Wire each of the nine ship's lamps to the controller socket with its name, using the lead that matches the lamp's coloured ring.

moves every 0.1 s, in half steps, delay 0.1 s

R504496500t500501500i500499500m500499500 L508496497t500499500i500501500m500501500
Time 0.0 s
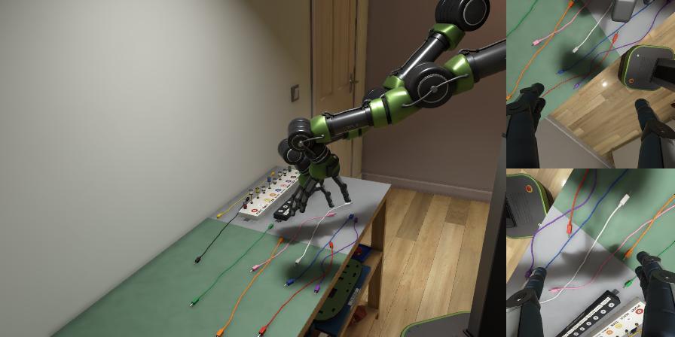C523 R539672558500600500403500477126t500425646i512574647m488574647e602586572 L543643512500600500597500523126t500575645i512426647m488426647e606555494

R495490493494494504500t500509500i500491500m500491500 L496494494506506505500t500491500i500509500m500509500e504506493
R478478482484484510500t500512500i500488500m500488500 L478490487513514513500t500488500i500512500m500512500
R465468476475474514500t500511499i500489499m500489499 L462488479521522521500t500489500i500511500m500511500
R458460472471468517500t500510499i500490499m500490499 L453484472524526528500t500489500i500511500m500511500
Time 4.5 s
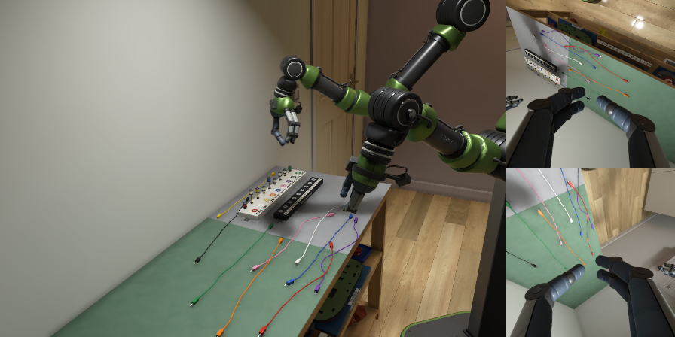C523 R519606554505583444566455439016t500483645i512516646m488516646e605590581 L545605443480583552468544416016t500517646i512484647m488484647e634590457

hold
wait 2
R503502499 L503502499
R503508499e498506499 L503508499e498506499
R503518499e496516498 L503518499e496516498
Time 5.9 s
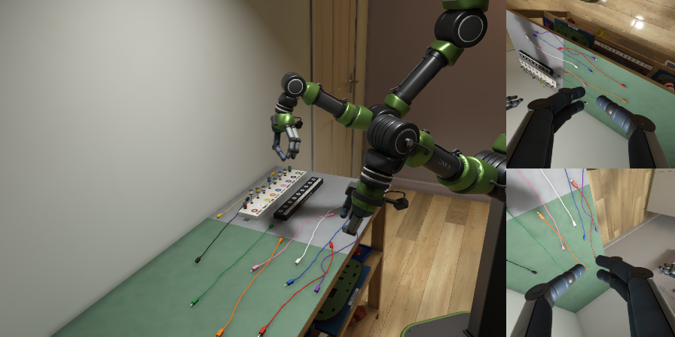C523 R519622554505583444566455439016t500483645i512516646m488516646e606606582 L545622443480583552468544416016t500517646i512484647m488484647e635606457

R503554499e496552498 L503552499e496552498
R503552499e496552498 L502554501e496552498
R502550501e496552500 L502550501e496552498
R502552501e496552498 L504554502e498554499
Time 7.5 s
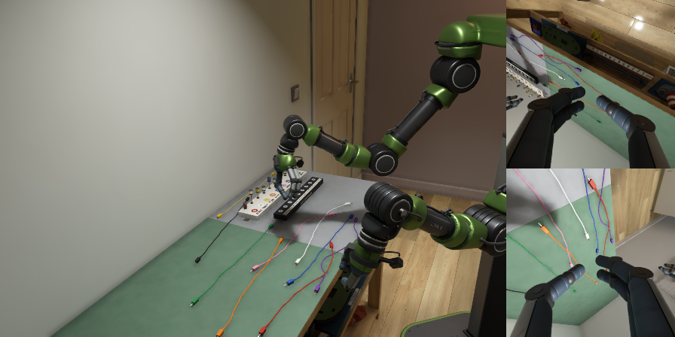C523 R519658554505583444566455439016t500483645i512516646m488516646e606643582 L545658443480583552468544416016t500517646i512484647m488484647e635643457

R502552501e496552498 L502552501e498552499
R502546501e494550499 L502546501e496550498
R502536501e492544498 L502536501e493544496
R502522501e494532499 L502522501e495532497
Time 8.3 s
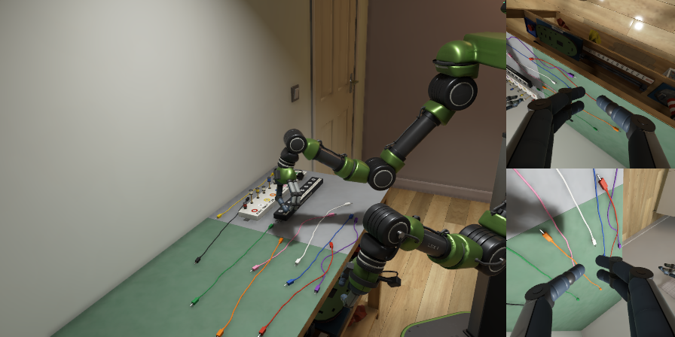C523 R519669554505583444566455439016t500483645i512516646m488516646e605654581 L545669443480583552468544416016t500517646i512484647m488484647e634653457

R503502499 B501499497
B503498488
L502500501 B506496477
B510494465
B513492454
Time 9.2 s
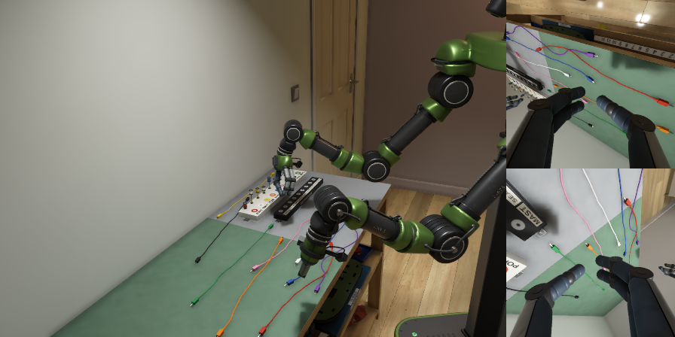C523 R517669597493583445551455426016t500483645i512516647m488516647e608654608 L519669483492583555450545426016t500517646i512484647m488484647e605653480

B520485423
B521485421
L504498502 B521485421
B520486424
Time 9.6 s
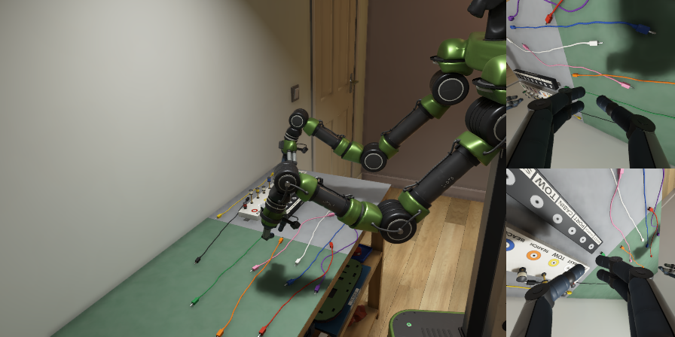C523 R526669642480583448533455417016t500483645i512516647m488516647e617654632 L501669531505583555434545439016t500517646i512484647m488484647e585654508

B519487429
B517488435
B515489442
B513491451
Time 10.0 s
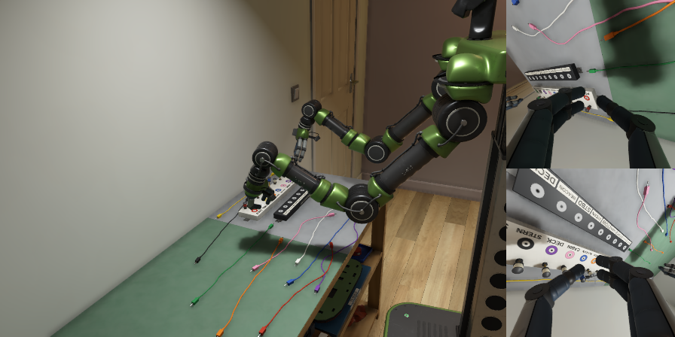C523 R542669679470583453515455412016t500483645i512516647m488516647e629654649 L495669576516583553423544454016t500517646i512484647m488484647e573654535

B511493461
B508495472
B504498484
hold
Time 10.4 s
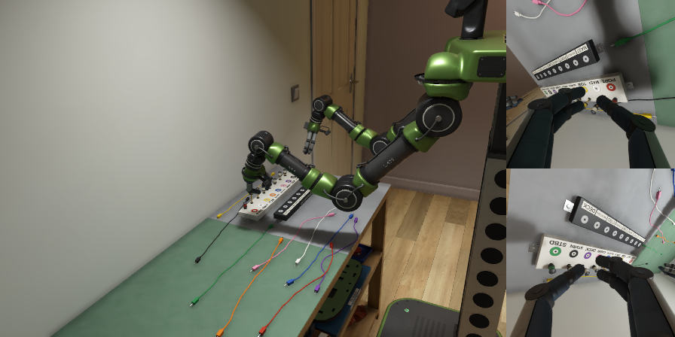C523 R554669697465583456505455411016t500483645i512516647m488516647e635654657 L496669599522583551419544462016t500517646i512484647m488484647e569654547

hold
hold
hold
hold
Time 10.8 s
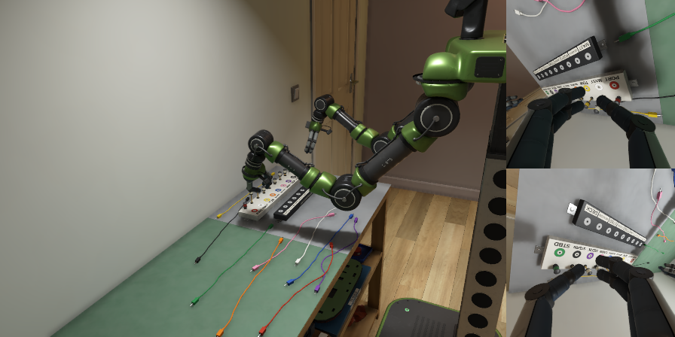C523 R554669697465583457505455411016t500483645i512516647m488516647e635654656 L496669599522583551419545463016t500517646i512484647m488484647e569654547

hold
hold
hold
hold
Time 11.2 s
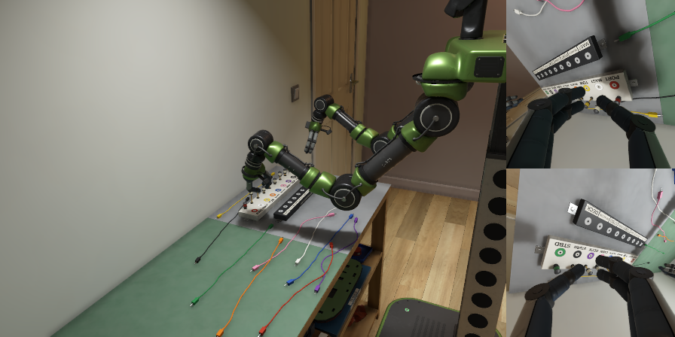C523 R554669697465583457505455411016t500483645i512516647m488516647e635654657 L496669600522583551419544463016t500517646i512484647m488484647e569654547

hold
Li500505500m500497500
Li500518492
Li500518492m500497500
Li500518491
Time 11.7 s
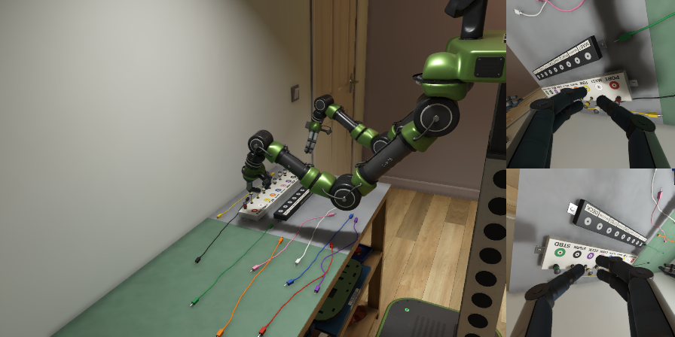C523 R554669697465583457505455411016t500483645i512516647m488516647e635654657 L496669600522583551419544463012t500517646i512494643m488482647e569654547

Li500516490
Li500516489
Li500513489
Li500509491
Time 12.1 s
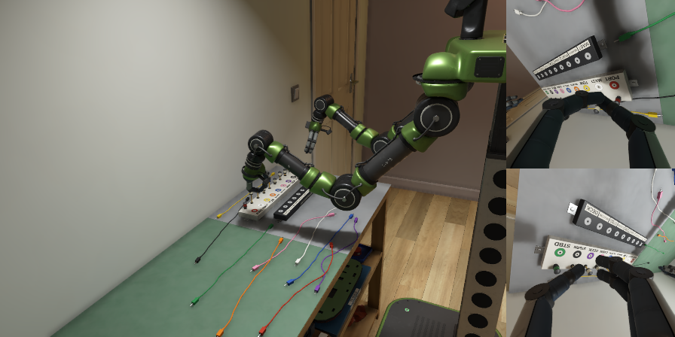C523 R554669697465583457505455411016t500483645i512516647m488516647e635654657 L496669599522583551419544463004t500518646i512512632m488480647e569654547

Li500507492
Li500506492
Li500505492
Li500505492
Li500504492
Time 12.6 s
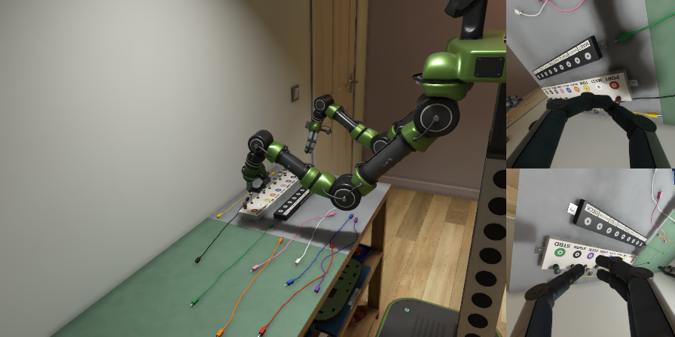C523 R554669697465583457505455411016t500483645i512516647m488516647e635654657 L496669599522583551419544463003t500519646i512518625m488480647e569654547

Li500504492
Li500503493
Li500504492
Li500504492
Li500504491
Li500503492
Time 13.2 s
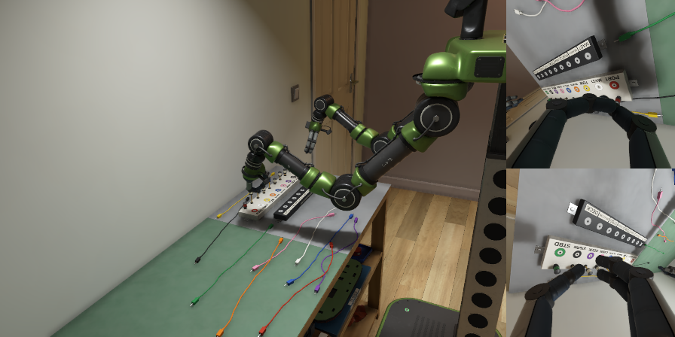C523 R554669697465583457505455411016t500483645i512516647m488516647e635654657 L496669599522583551419544463002t500519646i512520617m488480647e569654547

Li500503492
Li500502492
Li500501493
Li500500493
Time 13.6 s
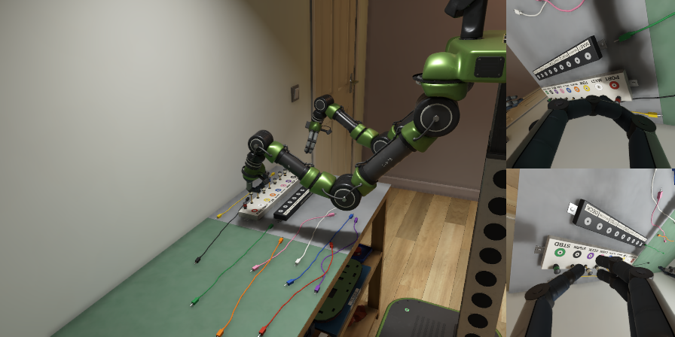C523 R554669697465583457505455411016t500483645i512516647m488516647e635654657 L496669599522583551419544463000t500518646i512522607m488480647e569654547

Li500500494
Li500499494
Li500499495
hold
hold
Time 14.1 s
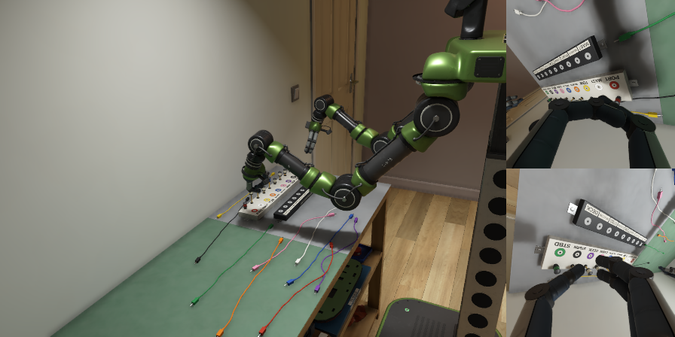C523 R554669697465583457505455411016t500483645i512516647m488516647e635654657 L496669599522583551419544463000t500518646i512521598m488480647e569654547

Ri500482492m500504500
hold
Ri500482491
Ri500484489
Ri500484489
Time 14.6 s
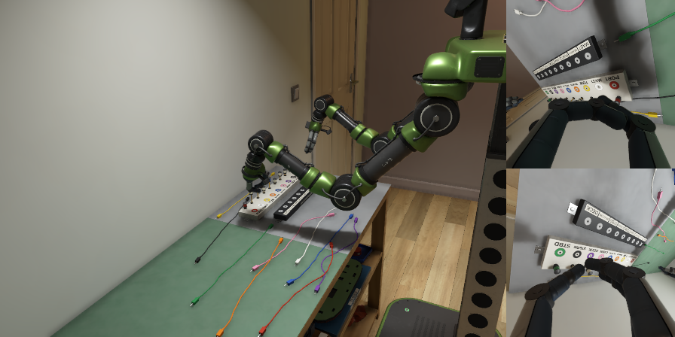C523 R554669697465583457505455411008t500483645i512497638m488519647e635654657 L496669599522583551419544463000t500518646i512521597m488480647e569654547

Ri500486488
Ri500490489
Ri500493491
Ri500494491
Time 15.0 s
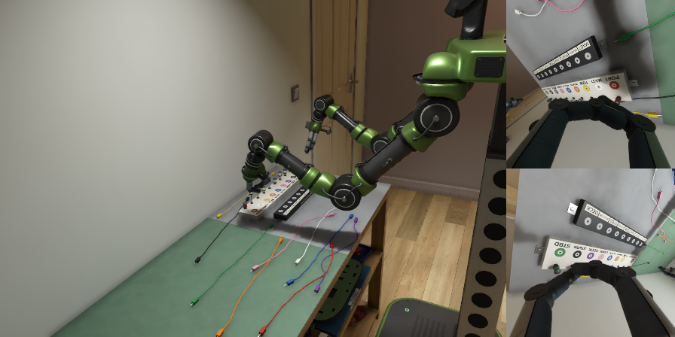C523 R554669697465583457505455411003t500482646i512484627m488520647e635654657 L496669599522583551419544463000t500518646i512521597m488480647e569654547

Ri500495492
Ri500495492
Ri500496492
Ri500496492
Ri500496492
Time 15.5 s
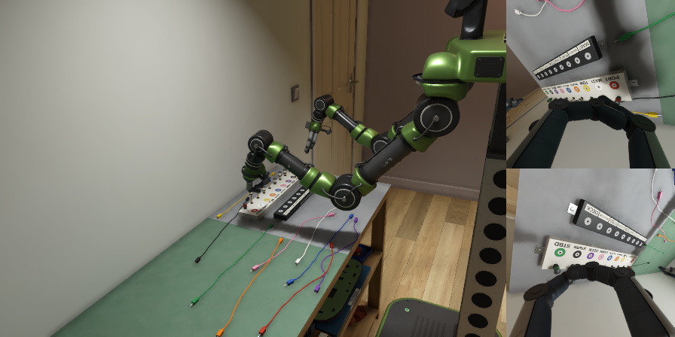C523 R554669697465583457505455411002t500481646i512481620m488520647e635654657 L496669599522583551419544463000t500518646i512521597m488480647e569654547

Ri500497492
Ri500497492
Ri500497492
Ri500498492
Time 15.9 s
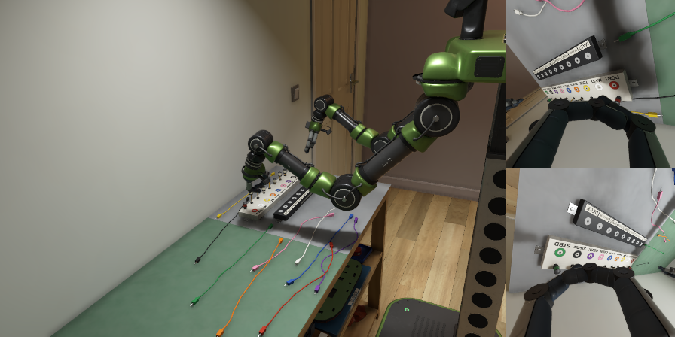C523 R554669697465583457505455411000t500482646i512479612m488520647e635654657 L496669599522583551419544463000t500518646i512521597m488480647e569654547

Ri500499493
Ri500500493
Ri500500493
Ri500500493
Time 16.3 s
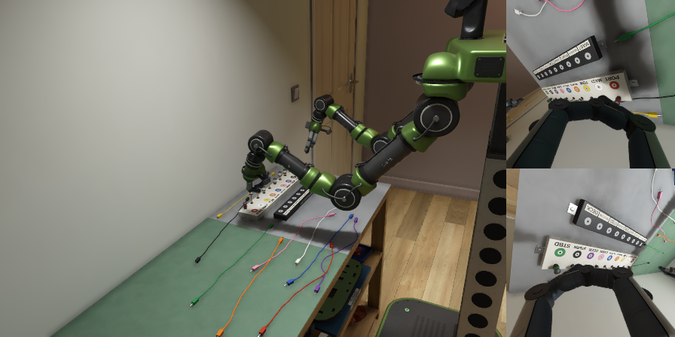C523 R554669697465583457505455411000t500482645i512478601m488520647e635654657 L496669599522583551419544463000t500518646i512521597m488480647e569654547

hold
hold
L497498492504484500500
L492500485509470500500
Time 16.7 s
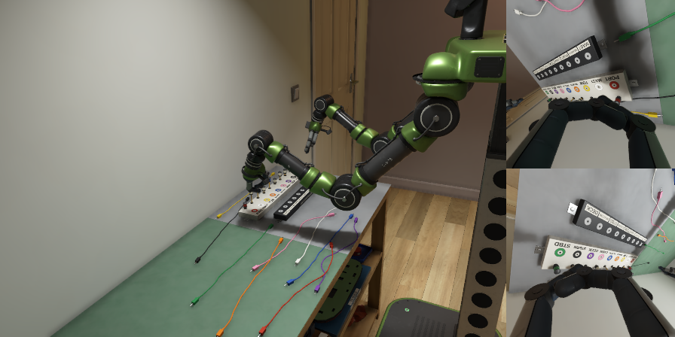C523 R554669697465583457505455411000t500482645i512478598m488520647e635654657 L495669599521583552419545461000t500518646i512521597m488480647e569654547

L487502478513458500500
L484502474516454499500
L480502472518452500500
L480502472518452500500
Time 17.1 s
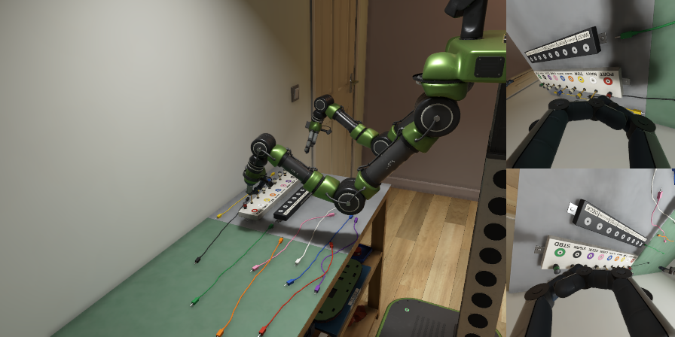C523 R554669697465583457505455411000t500482645i512478598m488520647e635654657 L492669596507578562431549447000t500518646i512521597m488480647e572657543

L478502469518454500500
L478502469518454500500
L478502469518454500500
L478504469520454501500
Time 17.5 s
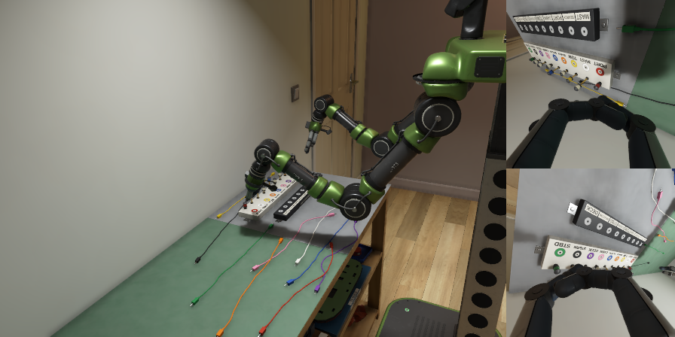C523 R554669697465583457505455411000t500482645i512478598m488520647e635654657 L488670591490571569447555436000t500518646i512521597m488480647e576661540

L479502471519454503500
L479504471519454503500
L479502471519454503500
L478504469521454502500
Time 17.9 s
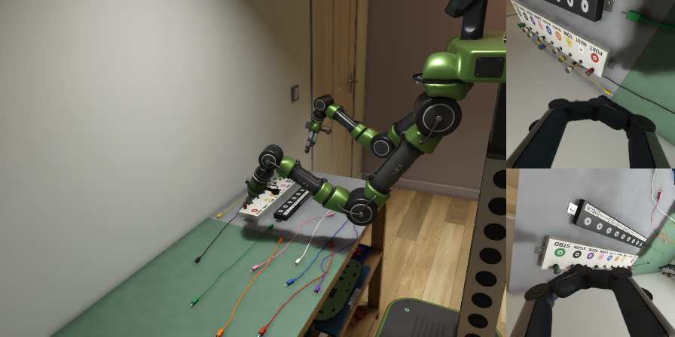C523 R554669697465583457505455411000t500482645i512478598m488520647e635654657 L484670587470563571464562430000t500518646i512521597m488480647e580664537

L478502469521454502500
L477504470521454502500
L479502471521456502500
L479502471522456504500
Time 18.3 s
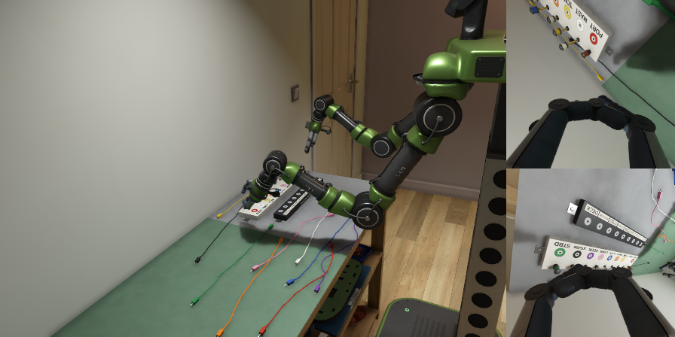C523 R554669697465583457505455411000t500482645i512478598m488520647e635654657 L479671582451554568482570431000t500518646i512521597m488480647e584666535

L477502470522456504500
L477502470523456503500
L477504470523456503500
L476502472523456503500
